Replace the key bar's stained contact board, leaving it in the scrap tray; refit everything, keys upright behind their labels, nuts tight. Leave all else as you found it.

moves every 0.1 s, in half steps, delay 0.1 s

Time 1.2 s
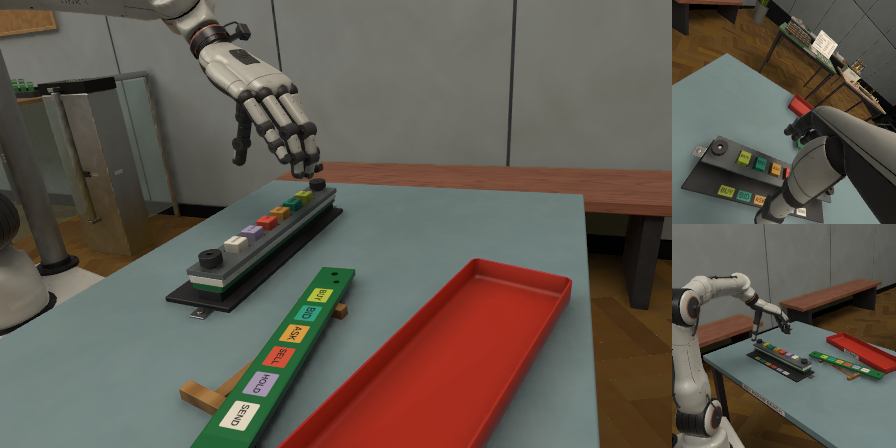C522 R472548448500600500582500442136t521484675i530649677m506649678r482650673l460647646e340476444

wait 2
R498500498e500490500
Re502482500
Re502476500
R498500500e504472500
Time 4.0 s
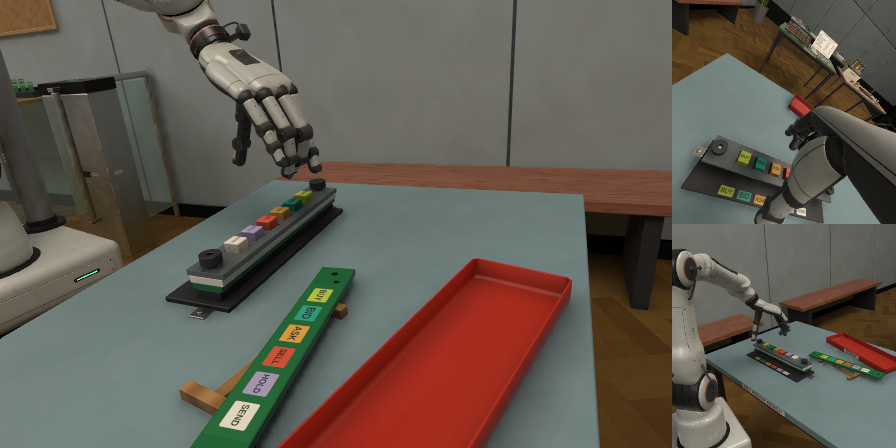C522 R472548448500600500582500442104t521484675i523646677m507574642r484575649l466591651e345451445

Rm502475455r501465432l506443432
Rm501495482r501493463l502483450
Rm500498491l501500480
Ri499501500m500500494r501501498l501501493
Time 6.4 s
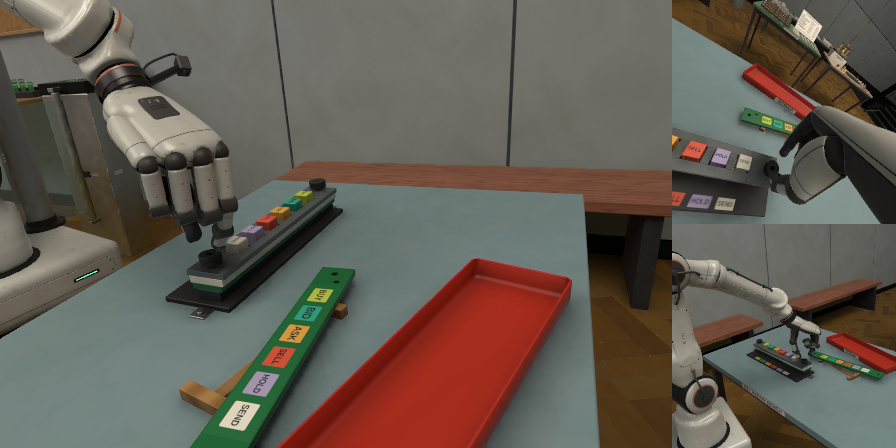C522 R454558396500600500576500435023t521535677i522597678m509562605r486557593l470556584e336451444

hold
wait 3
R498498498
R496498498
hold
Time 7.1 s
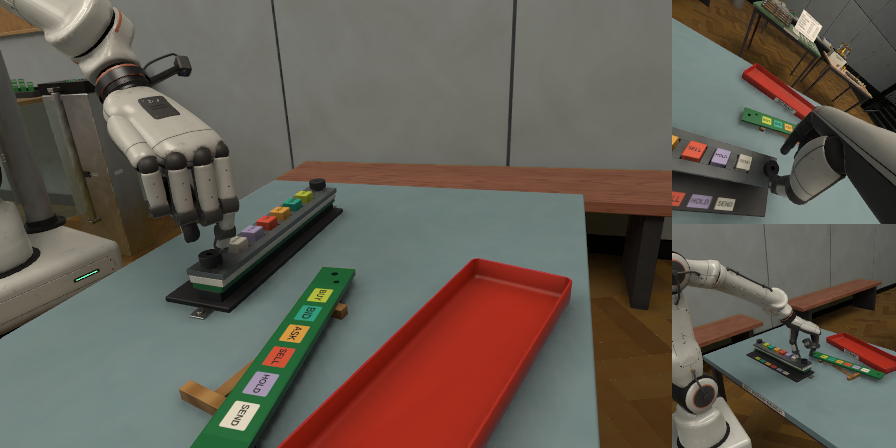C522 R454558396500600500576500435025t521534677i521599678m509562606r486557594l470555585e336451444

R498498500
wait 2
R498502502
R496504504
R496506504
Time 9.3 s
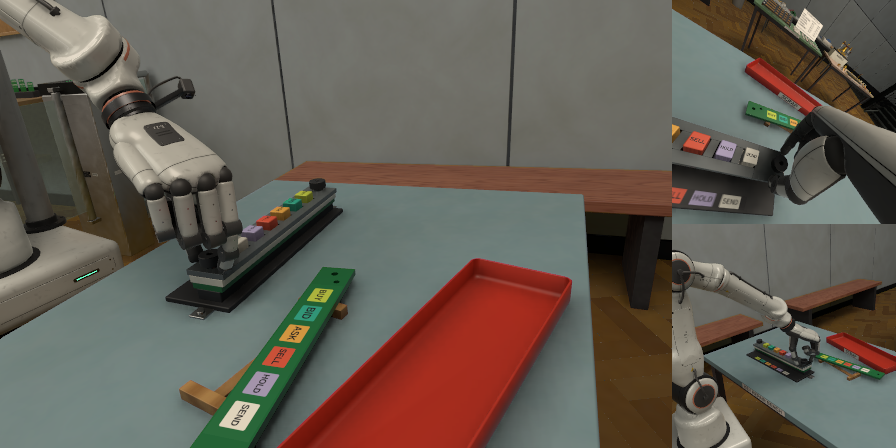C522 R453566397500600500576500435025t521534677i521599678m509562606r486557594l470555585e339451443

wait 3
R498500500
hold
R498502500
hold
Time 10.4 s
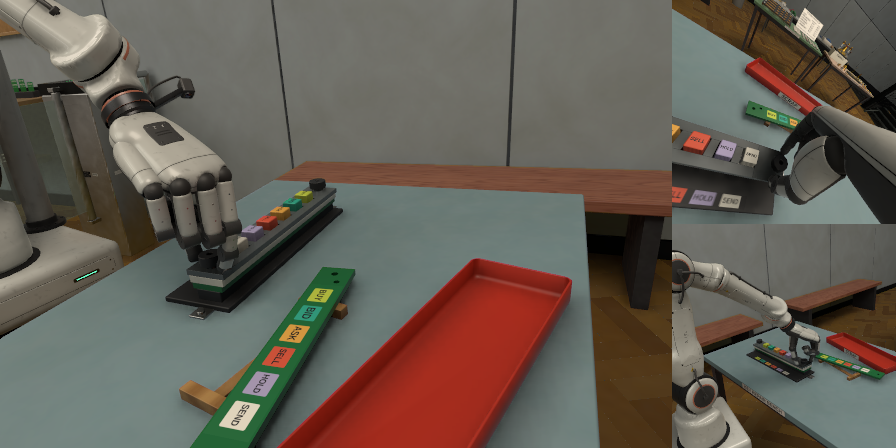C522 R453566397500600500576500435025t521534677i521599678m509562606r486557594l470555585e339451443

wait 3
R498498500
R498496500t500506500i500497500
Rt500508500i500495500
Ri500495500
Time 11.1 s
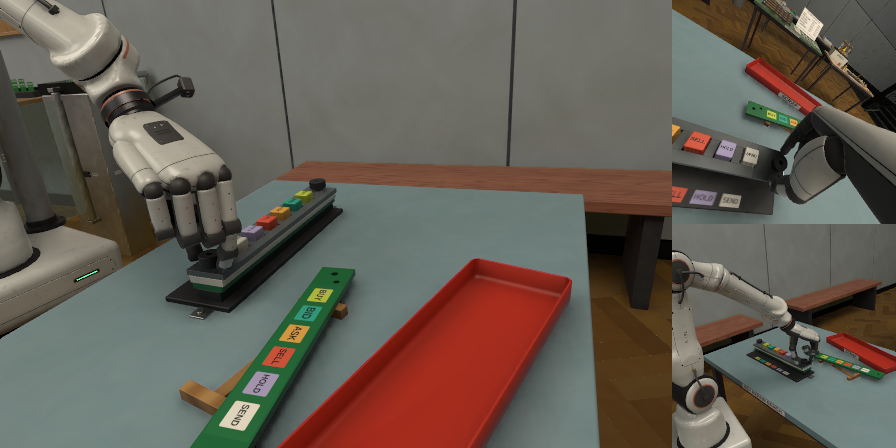C522 R453565397500600500576500435020t521538677i522597678m509562606r486557594l470555585e339451443

Rt500506500i500494500
Rt500505500i500494500
Rt500500499i500494500
Ri500494500
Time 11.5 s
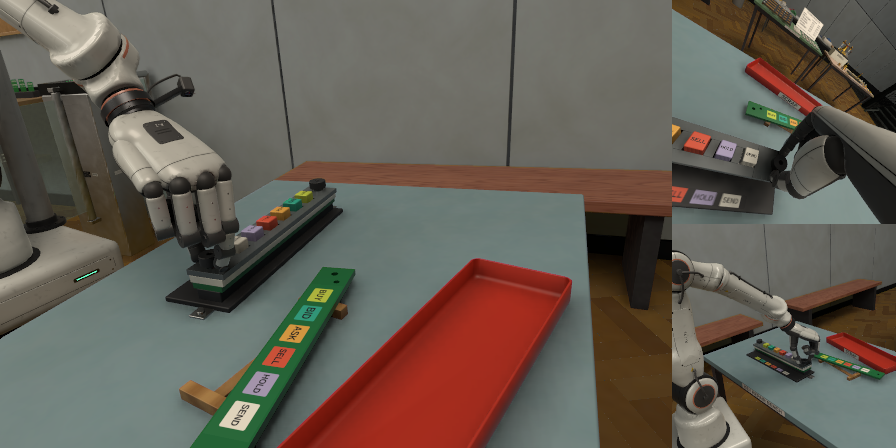C522 R453565397500600500576500435013t521542677i522592679m509562606r486557594l470555585e339451443

Rt500508498i500494498m500500499
Rt502518496i502486496m500500496r500500496l501501497
Rt503527492i504478492m500499495l501501496
R498498500500498500500t503528492i504476492m500500495r500500496
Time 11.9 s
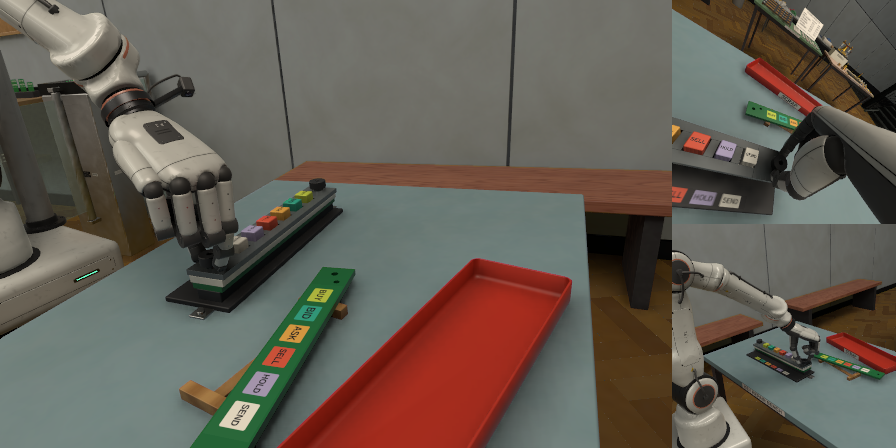C522 R453565397500600500576500435011t521544677i522590678m509562603r486557591l470556582e339451443

R498500500500486500500m500500495r500500496l501501496
R500500500500472500500t502526492m500500495r500500496
R500500500502468500500m500500496r500501496l501501497
R498500500502472500500m500500496r500501496l500501497
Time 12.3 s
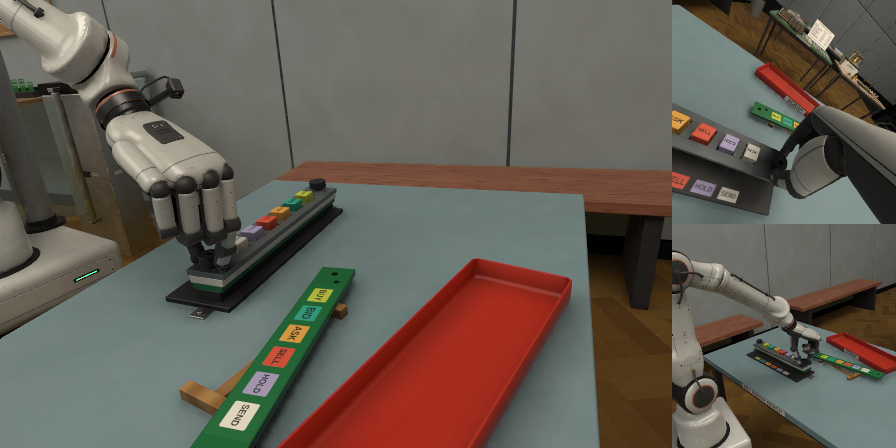C522 R453565397499600500586500448010t522544677i522590678m509562597r486557586l470557578e338451443

R498500500500474498500m500500496r500501496l500501497
R498500500500474498500
R498500500502474500500m500500496r499501496l500501497
R498500500502472500500
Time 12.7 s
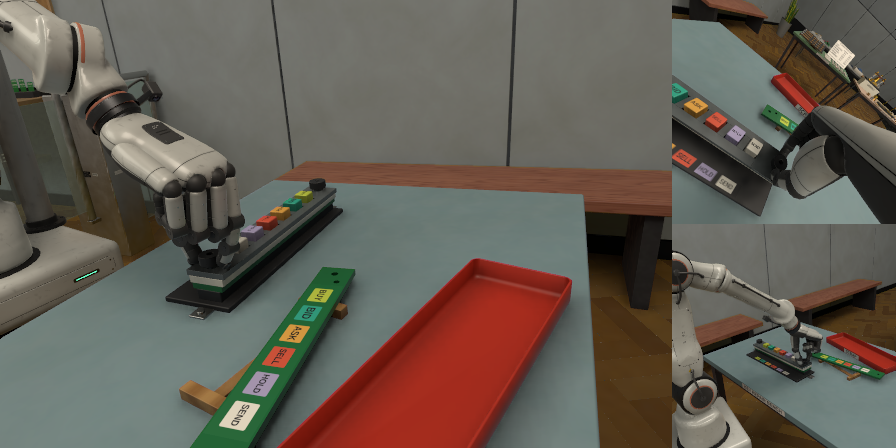C522 R453565397500600500595500469010t521544677i522590678m509562592r486559581l469559574e339451443

R498500500500470500500m500501497r499502498l500501497
R498500500500470500500
R498500502502470500500i504475491m500502499r500502499l500500499
R498500500502470500500
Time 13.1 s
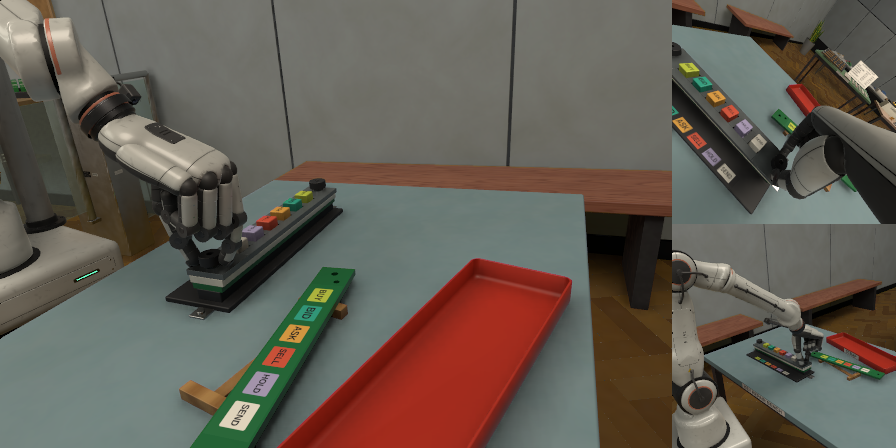C522 R453565397500600500600500492011t521545677i522590678m509563589r486560580l469559572e341451441

R498500500502470500500
R498498500500472500500
R498498502500480500500
hold
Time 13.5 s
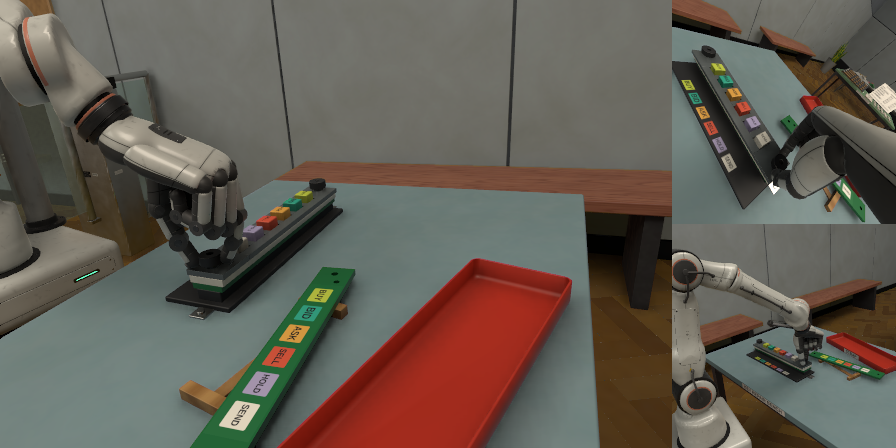C522 R454565397500600499600500509011t521545677i522590678m509564589r486561580l468559572e345452439

hold
Rt502520494i503480494
R498500500500498500500t501508498i501492498
R498500500500500500500t500499500i500501500
Rt500499500i500501500
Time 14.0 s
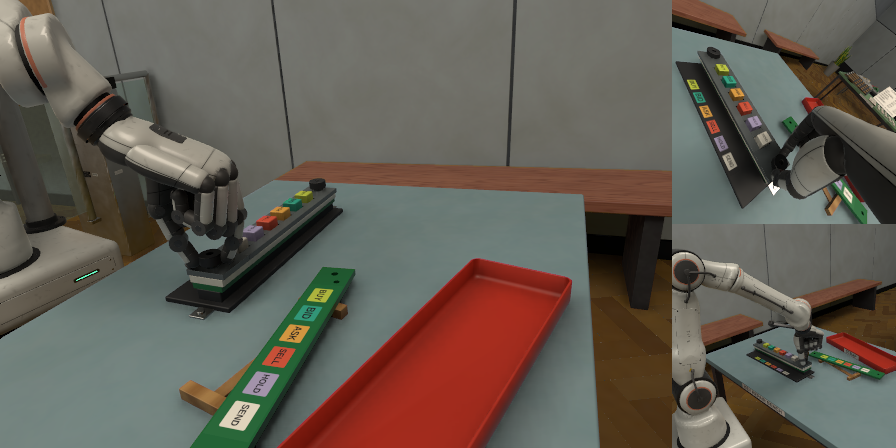C522 R454565397500600500600500510012t521544677i521591678m509564589r486561580l468559572e345452439

Rt500498500i500502500
R498500500500498500500t500498500i500502500
Rt500494500i500505500m500499502r500499501l500499501
R498500500500502500500t501489500i500511500m500497505r500500505l501498505
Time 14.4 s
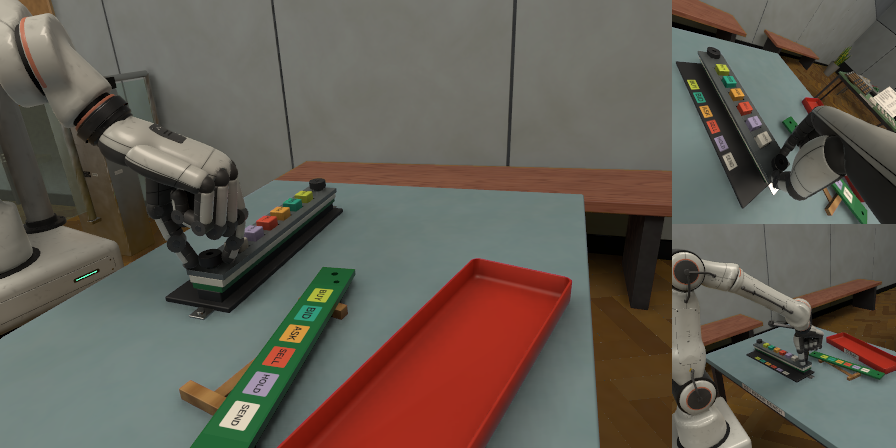C522 R453565397500600500600500510016t520541677i521593678m509564589r486561580l468559572e345452439

R498500500500502500500t501491500i500512500m500496508r500498506l501498504
R494500496500498500500i500511500m500498510r500496506l501498508
R478500467500500500500m500500509r500498508l501499505
R458500443m499502507l500500505
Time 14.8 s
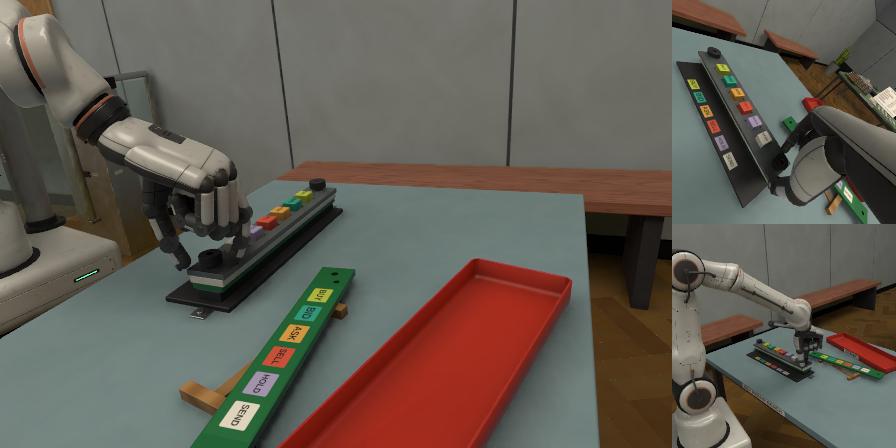C522 R453565396500600500600500510030t521532677i521606678m509560599r486557586l469556579e345452438

R440500468502504500500i500496500m499501504r500501505l501500502
R437498506500504500500i500493500m500501503r500500503l500500502
R471500514498504502500i500489499l501500502
R514500505500504502500i500492499l500500502
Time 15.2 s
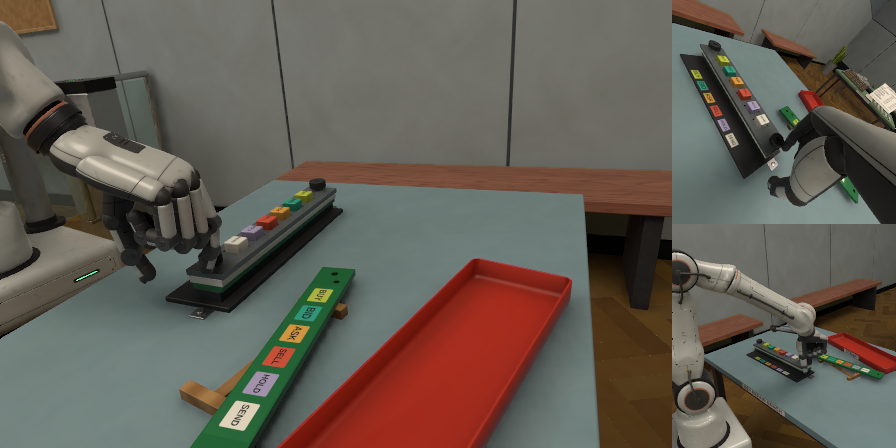C522 R441565391501600500600499507030t521531677i521604678m509561605r486557593l469556583e339451442

R532500504502504502500l501499501
R529500510500504502500l501499501
R525498522500504500500
R518498533500504500500i501501501
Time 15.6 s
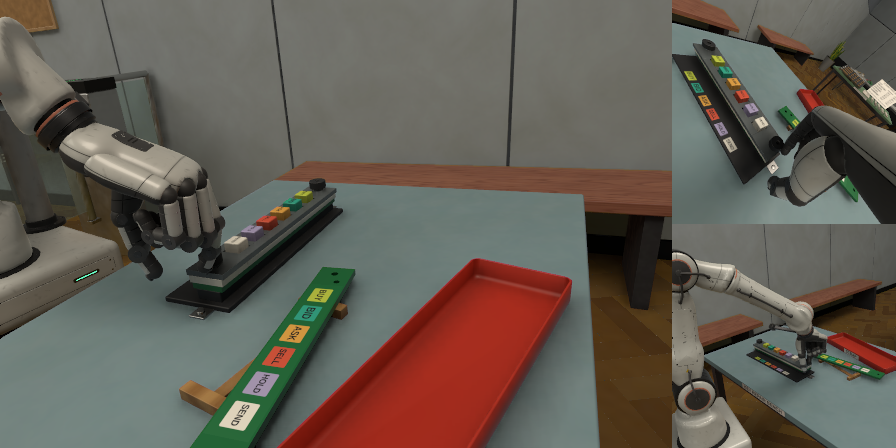C522 R447565392500600500600500503027t521531677i521599677m509562605r486557594l470555584e342451440

R507500541500502500500i502500501
R495500542500502500500i502496500
R484502535500502500500i502492499
R474502528500502500500i501490499
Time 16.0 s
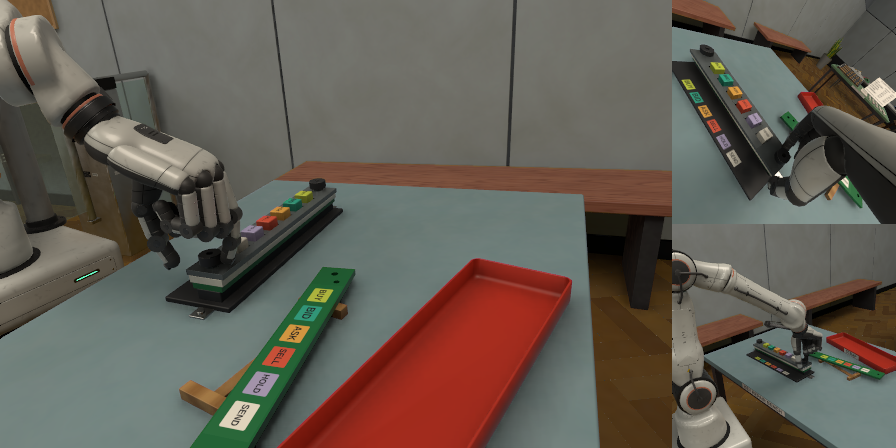C522 R449565399500600500600500500032t521532677i521608679m509562606r486557594l470555584e338451443

R467502518502504500500i501488499
R466500504500504500500i500488498
R469500490500504500500i500491498
R473500482500506502500i499496499
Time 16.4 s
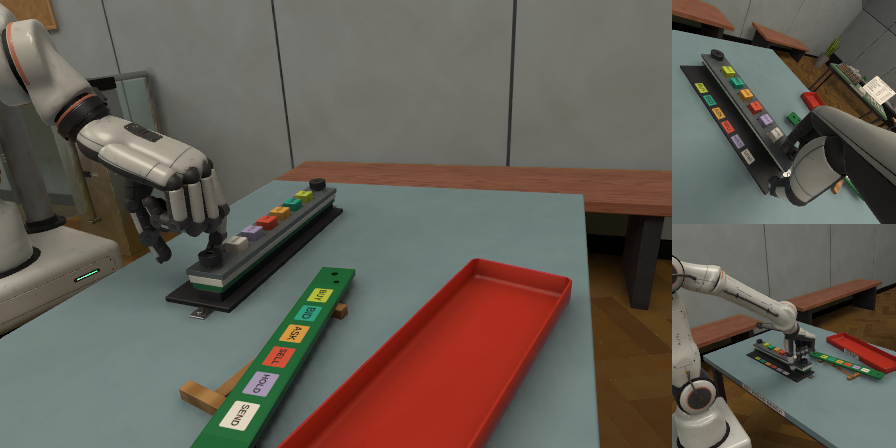C522 R442565402501600500600499497026t521531677i523596677m509562606r486557594l470555584e332451447

R480500475500506502500i499499500
R488498469i498502501
R500498468500504500500i499504501
R510500469500506500500i499505501
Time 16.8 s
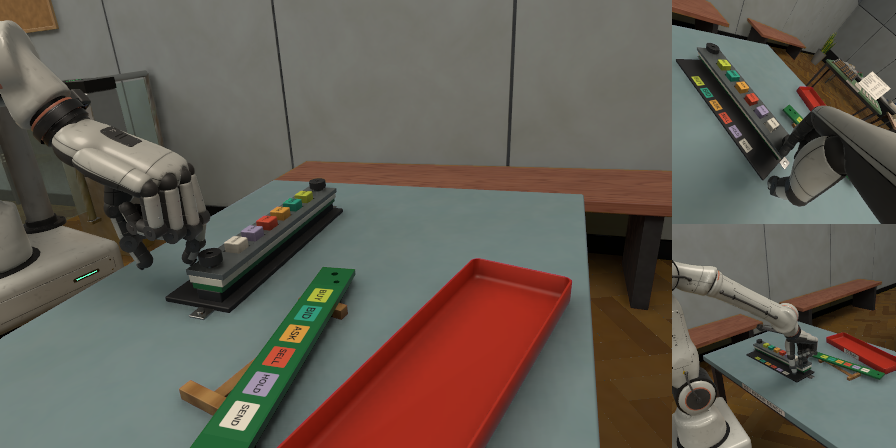C522 R439565397501600500600499495025t521532677i522595677m509562606r486557594l470555584e333451447

R520500475i499506500
R527500486500504502500i499508501
R530500498500504502500i499508501
R530500508500504500500i499508501
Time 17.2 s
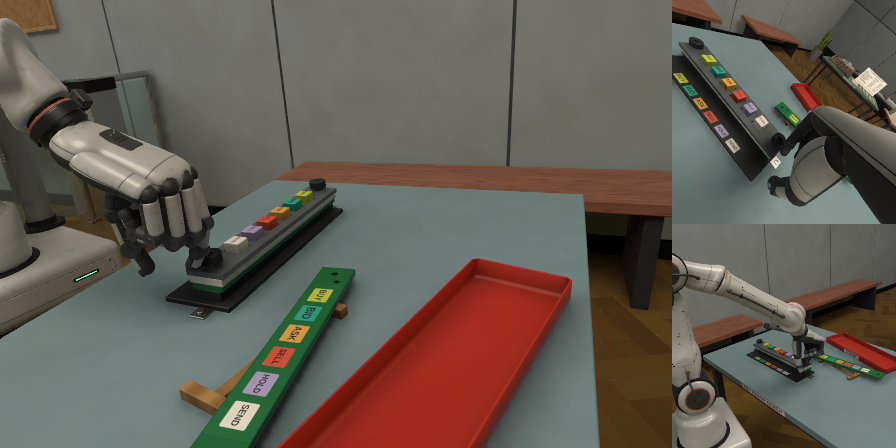C522 R445565392500600501600500491028t521532677i521599678m509562606r486557594l470555584e338451443

R525500522500504498500
R518498531498504498500
R508498537498504500500
R500500538i501497500
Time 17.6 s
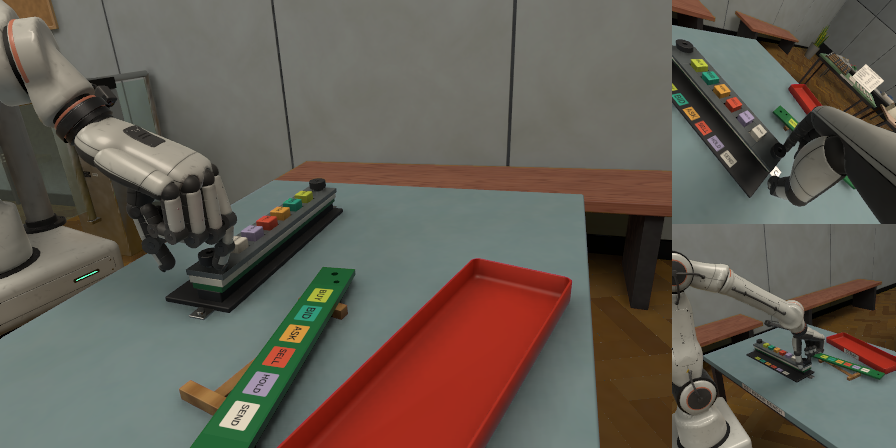C522 R449565396500600500599500487032t521532677i520608679m509562606r486557594l470555584e337451444

R488500535500502500500i502494499
R478500531502504500500i502491499
R471500520502504500500i501489499
R468500506500504500500i500488499
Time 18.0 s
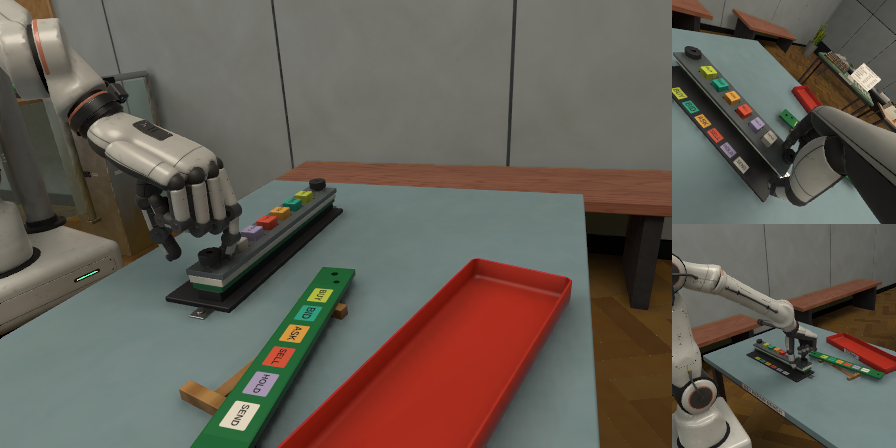C522 R446565404500600500599500485032t521531677i522608679m509562606r486557594l470555584e332451447

R466500494500504500500i500488499
R469500482500504500500i499493499
R478500473500506500500
R488500469500506502500i498501500
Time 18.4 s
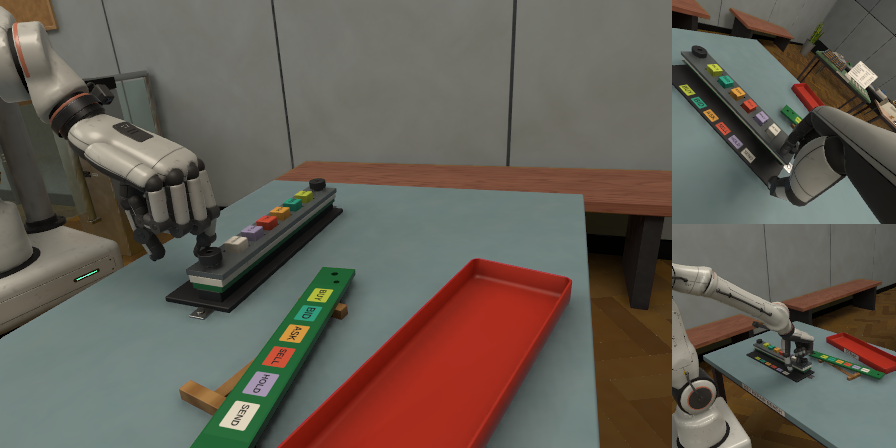C522 R440565401501600500598499482025t521531677i523594677m509562606r486557594l470555584e328452449

R498500468500504502500i498504500
R508500468500504502500i498506501
R518500475500506500500i499507501
R525500484i499508501
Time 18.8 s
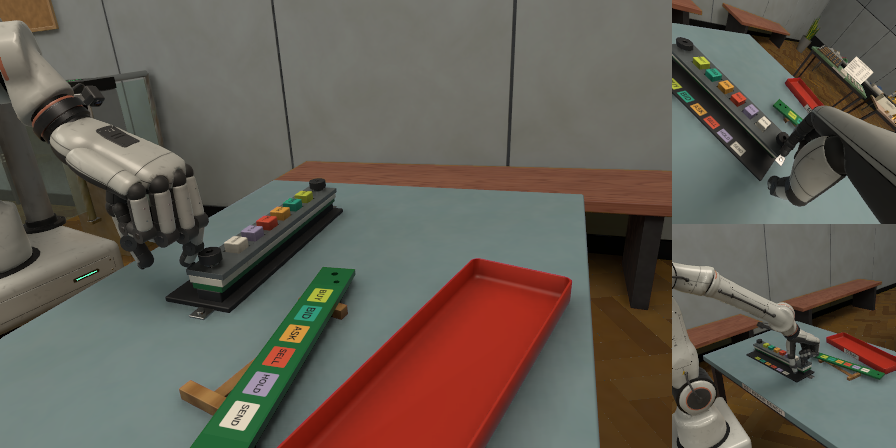C522 R441565395500600500598500479025t521532677i521595677m509562606r486557594l470555584e332451447

R528500496498504500500i499507501
R530500508498504502500i500506501
R527498518500504500500
R522498527i501500500
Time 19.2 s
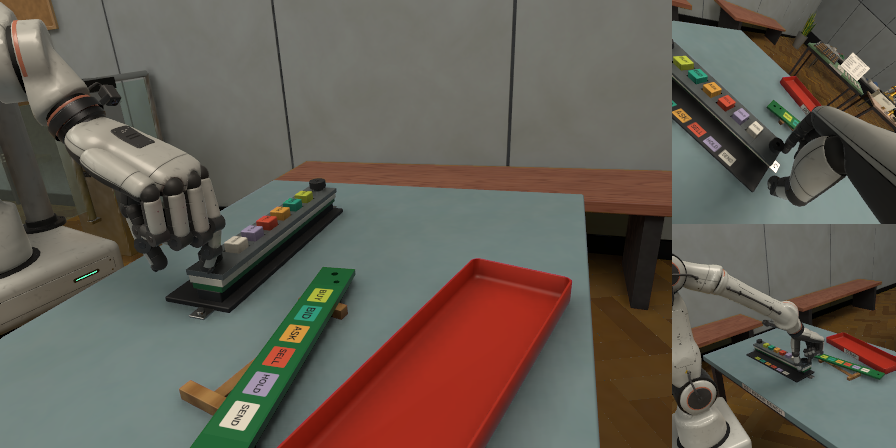C522 R447565394500600500597500475030t521532677i520605679m509562606r486557594l470555584e336451444

R510498533500504498500
R500500536500504500500i501495499
R490500535500504500500i501493499
R480500529i501491499
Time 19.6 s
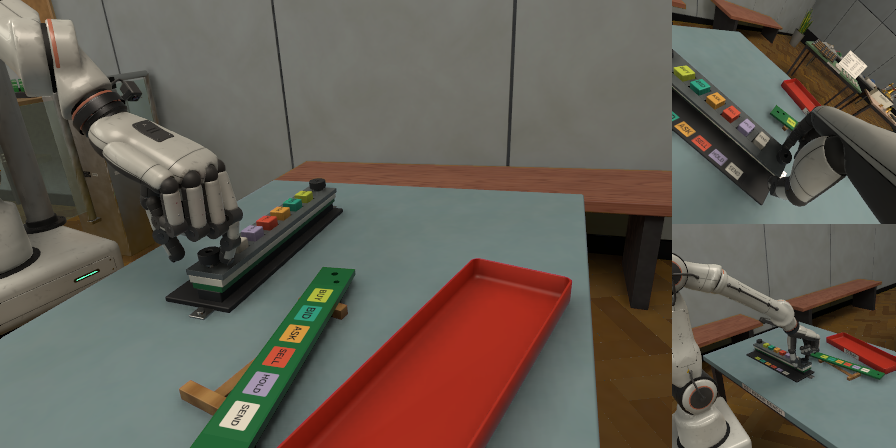C522 R449565401500600500596500472033t521531677i521609679m509562606r486557594l470555584e333451446

R471500520500504500500i500489499
R467500508i500490499
R466498494500504500500i499492499
R471498484500506500500
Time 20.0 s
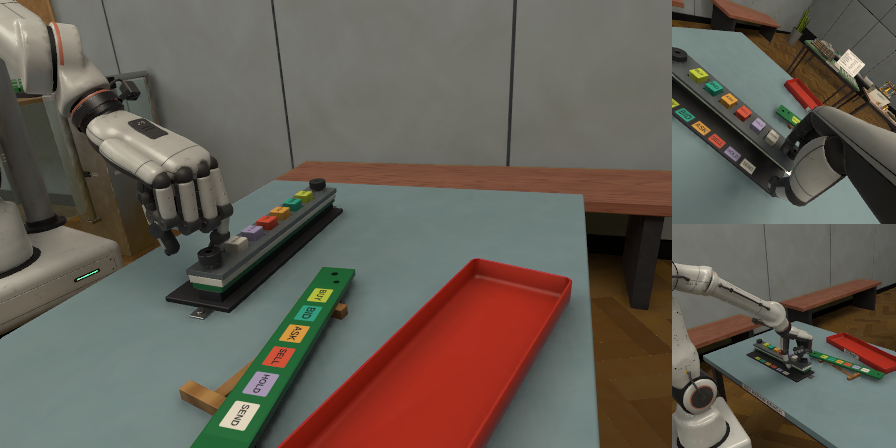C522 R443564405501600500595499470026t521531677i523596677m509562606r486557594l470555584e327452449

R478500475i498501500
R486500469500506502500i498504500
R496500468i498506501
R506500470500504500500i498507501
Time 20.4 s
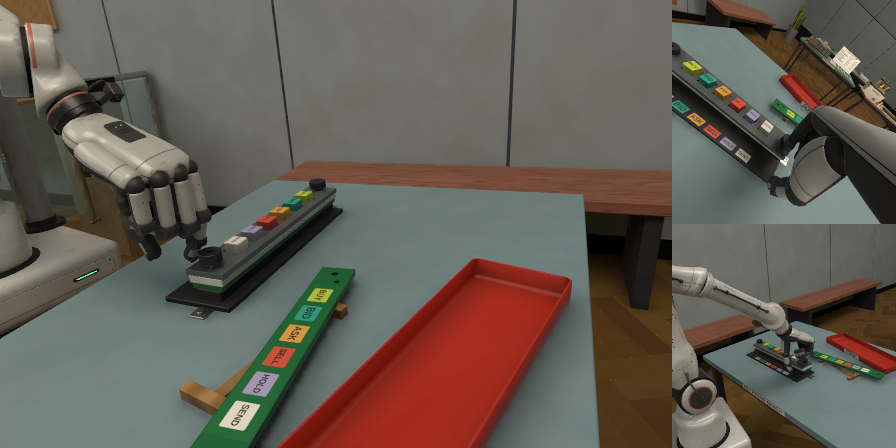C522 R440564400500600500594500467025t521532677i522594677m509562606r486557594l470555584e327452449

R516500475500504500500i499508501
R523500481500504502500i499508501
R530500494500504500500i500507501
R532500506500504500500
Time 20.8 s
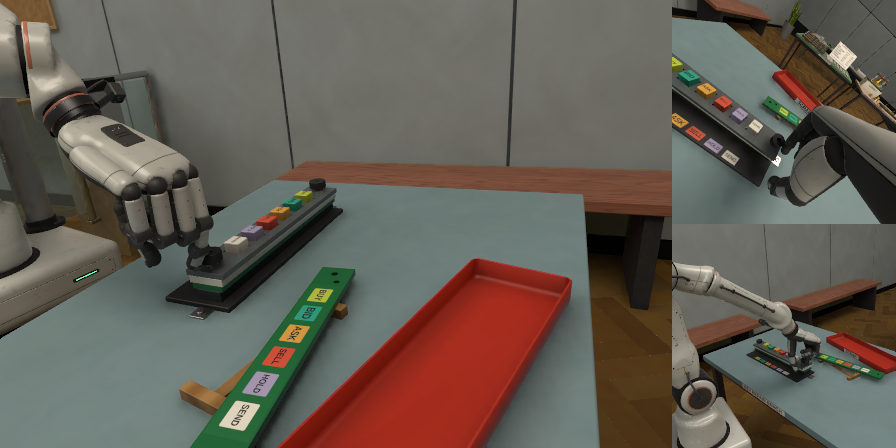C522 R444564395500600500593500464029t521532677i520602678m509562606r486557594l470555584e332451446

R527498516500504500500
R523498521498504500500i501499500
R527498512i501496500
R530498496i501495499
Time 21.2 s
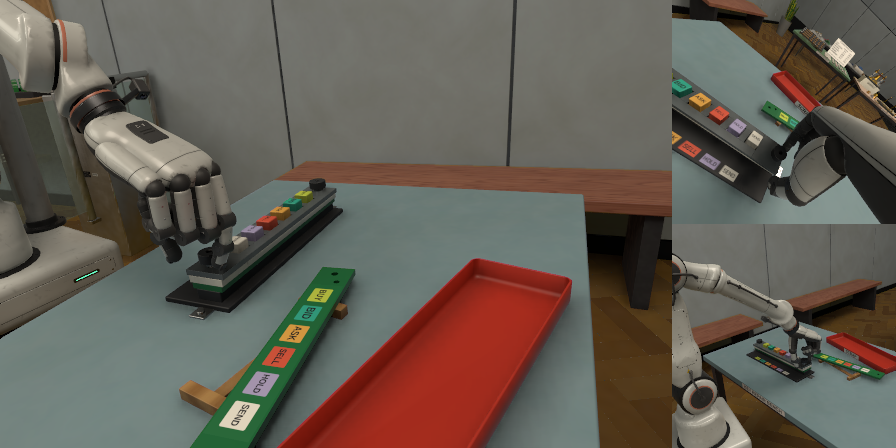C522 R450564398500600500592500461031t521531677i521606679m509562606r486557594l470555584e336451444

R519500491
hold
hold
R498498500
